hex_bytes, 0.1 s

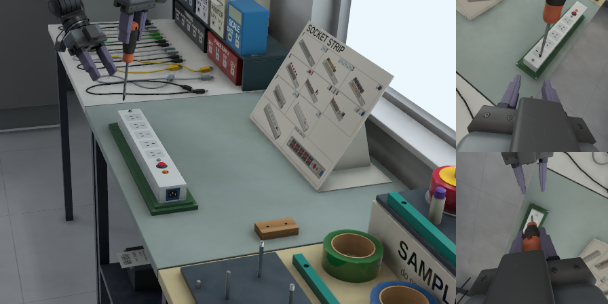R -207 531 1675, -16 99 4, 59 6 80, 32. L -285 653 1748, 54 71 -46, -65 0 -76, 46. Base. Camera 786, 2 44 90, 100 -5 0

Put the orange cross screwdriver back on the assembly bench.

7647EA84C7769457C9FF78798128188408188656DF800800800
